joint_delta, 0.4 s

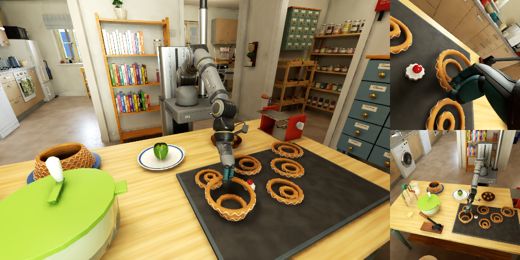R joints 9 57 3 69 -27 26 38, 649 -90 63, -9 4 -100, 90 -43 -10, 8, tips 13 29 104, 18 50 105, 3 52 105. Torso joints 581. Base. Camera 1023 -360 433, -84 36 -41, 39 92 -1

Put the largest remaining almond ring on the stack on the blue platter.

R527365468668509467527492t502516494i499487495m500495498 B500500500
